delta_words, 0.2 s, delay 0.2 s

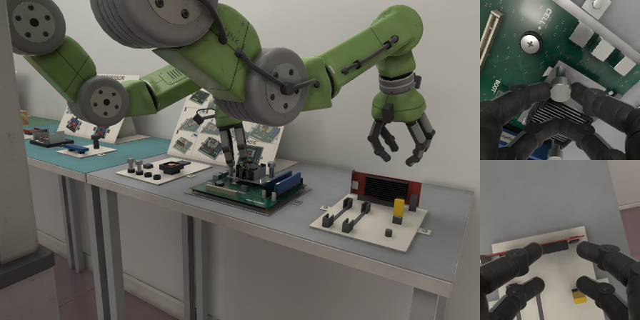R 338 173 741, 30 90 30, 71 0 -71, 30, tips 18 -23 147, 18 23 147, -18 23 147, -18 -23 147. L -3 238 923, 21 98 -1, 6 0 100, 13, tips 19 14 146, 18 -14 146, -18 -5 145, -18 5 145. Base. Camera 1192, 0 25 97, 100 -1 0

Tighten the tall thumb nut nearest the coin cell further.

R right 0 open 1t500499500i500501500m500500500r500500500 L near 7 cw 23 close 13t499460471i500553453m500548452r500452452 B500500500
